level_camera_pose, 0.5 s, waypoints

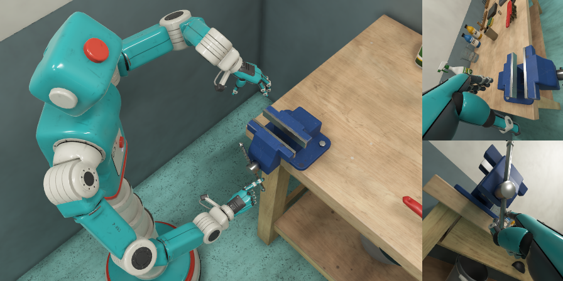R 42 1063 525, 49 63 60, 64 -73 24, 0, tips 22 52 62, 11 89 69, 3 27 42, -6 25 39, -15 25 36. L 44 810 658, 0 100 0, -100 0 5, 63, tips 10 8 81, 14 -69 82, 3 -70 83, -8 -70 80, -19 -69 68. Camera 1909, -5 84 54, 100 6 0
R510766381549563560564427524000t500500500i500500500m500500500r500500500l500500500 L511703414500600500400500505063t500500500i500500500m500500500r500500500l500500500

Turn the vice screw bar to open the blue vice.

R500754394543553573552419528000t500501500i508477513m500500501 L511702415500600500400500505063
